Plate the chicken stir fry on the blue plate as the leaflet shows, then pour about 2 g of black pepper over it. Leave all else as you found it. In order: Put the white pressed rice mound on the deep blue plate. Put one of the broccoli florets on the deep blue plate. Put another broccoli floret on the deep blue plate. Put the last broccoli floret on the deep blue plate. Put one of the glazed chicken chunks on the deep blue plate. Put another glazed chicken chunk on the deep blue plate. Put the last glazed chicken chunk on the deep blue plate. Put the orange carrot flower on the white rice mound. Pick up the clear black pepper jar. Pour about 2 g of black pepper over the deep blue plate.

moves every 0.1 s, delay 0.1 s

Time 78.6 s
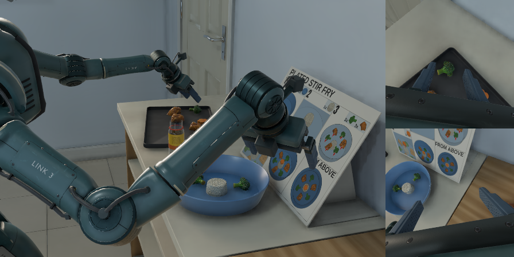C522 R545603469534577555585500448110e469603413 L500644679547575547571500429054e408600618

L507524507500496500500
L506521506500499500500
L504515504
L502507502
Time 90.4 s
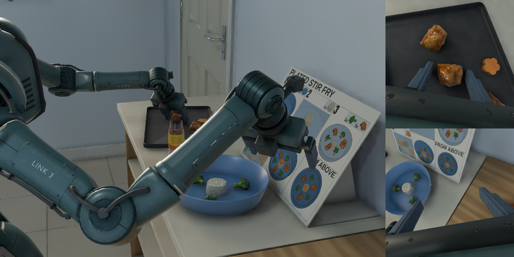C522 R545603469534577555585500448110e469602413 L485654657524582552591500458063e398608618

hold
L500500500500500500493
hold
L500500500500500500493
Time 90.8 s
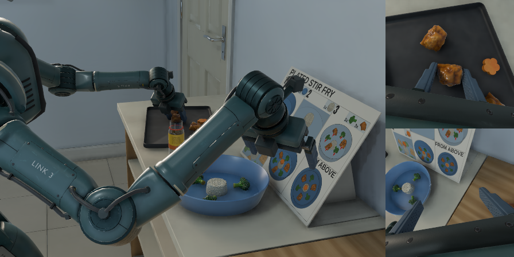C522 R545603469534577555585500448110e469602413 L485654657524582552591500458049e398608618

hold
L500500500500500500493
hold
hold
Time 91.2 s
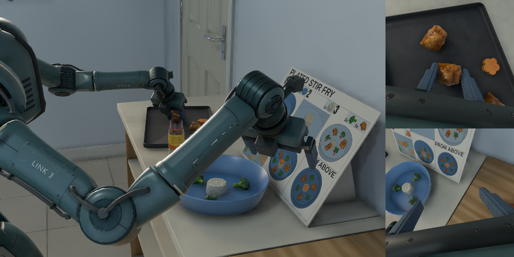C522 R545603469534577555585500448110e469602413 L485654657524582552591500458044e398608618

L500499500500500500493
L500493500
L500483500
L500470500
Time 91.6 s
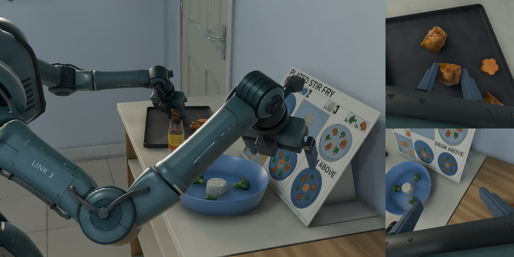C522 R545603469533577555585500448110e469602413 L485651656524582552591500458043e398607619

L500462501
L500466501
L500475500
L500486500
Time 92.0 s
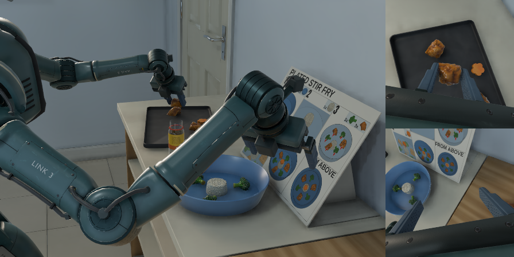C522 R545603469534577555585500448110e469602413 L485637657524582552591500458043e398602621

hold
hold
hold
L505498491500502500500
L512495480500506500500
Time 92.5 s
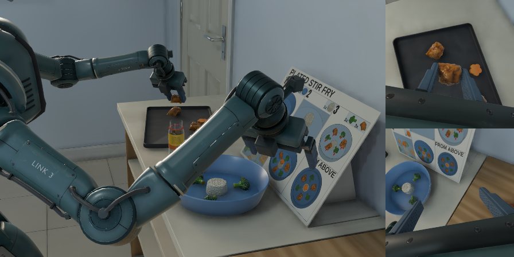C522 R545603469534577555585500448110e469602413 L486635656525582552590500457043e399602621

L519491466501510500500
L523489458500513500500
L524489453500514500500
L523491450500515500500
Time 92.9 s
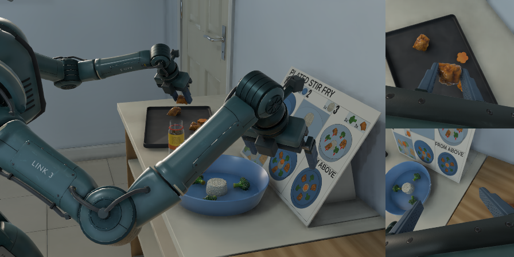C522 R545603469534577555585500448110e469602413 L494632642532582548583500444043e404602619

L521492449500515500500
L519492448500515500500
L517493447500516500500
L515494445500516500500
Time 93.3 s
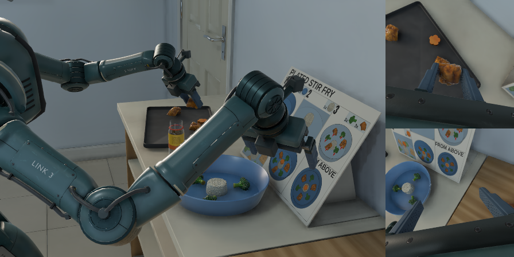C522 R545603469534577555585500448110e469602413 L503628620542582540569500427043e410603615

L513496445500516500500
L511497444500516499500
L509498444500516500500
L507499443499516500500
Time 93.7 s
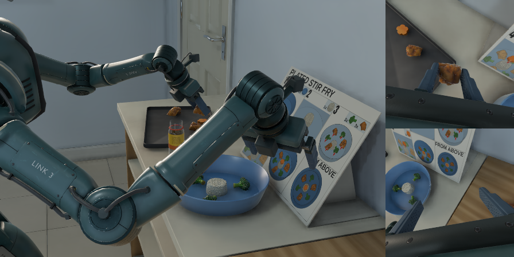C522 R545603469534577555585500448110e469602413 L508627594551581528548501412043e416605609

L504501443499516500500
L501503444500516500500
L498504443500516500500
L497505444500515500500
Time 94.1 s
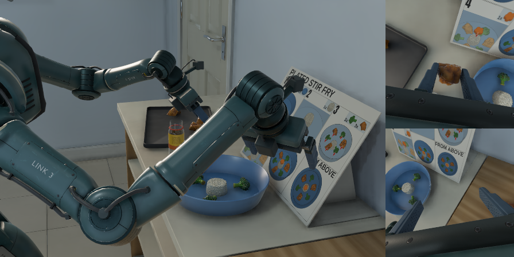C522 R545603469534577555585500448110e469602413 L509628570556582515526500403043e422607603

L494507444500515500500
L492508445500515500500
L490508445500515500500
L489509446499515500500
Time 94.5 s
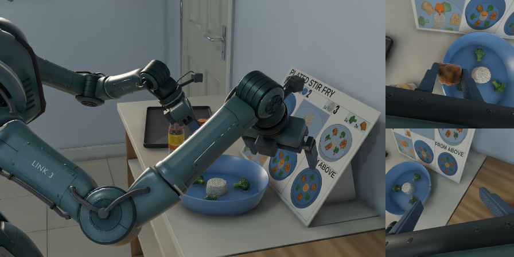C522 R545603469534577555585500448110e469602413 L507631547558582503505500400043e426610596

L488513447499514500500e505513479
L488518452500513500500
L490528461500510500500
L493535475500507500500
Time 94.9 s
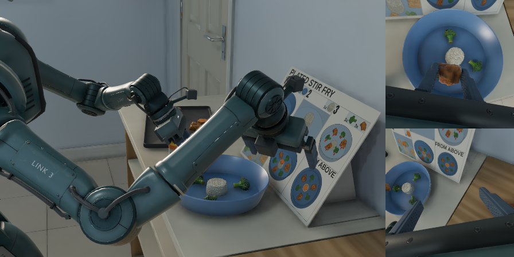C522 R545603469534577555585500448110e469602413 L502637528558581493487500401043e427615588

L496536488
L499529496
L500522499
L500515500500501500513
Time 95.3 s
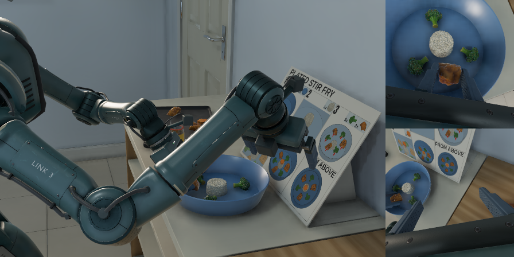C522 R545603469534577555585500448110e469602413 L501651523557582490483500401043e424620586

L500509500
hold
L500500500
hold
